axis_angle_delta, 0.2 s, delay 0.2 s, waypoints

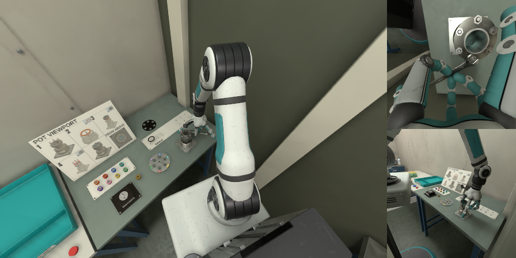R 503 -87 115, -11 9 -99, 81 -57 -14, 8, tips 0 -12 132, 110 -36 130, 7 9 132, -7 10 132, -110 -36 130. Camera 11 157 885, 55 -24 -80, -40 -92 0

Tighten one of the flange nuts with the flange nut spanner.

position: -0.2 0.2 0.0; rotation: -0.06 -0.11 -0.99 3.0; gripper: 0.0; thumb: 0.0 0.3 -0.2; index: 0.2 -0.1 -0.2; middle: -0.1 -0.2 -0.1; ring: 0.1 -0.1 -0.1; little: -0.3 -0.1 -0.3
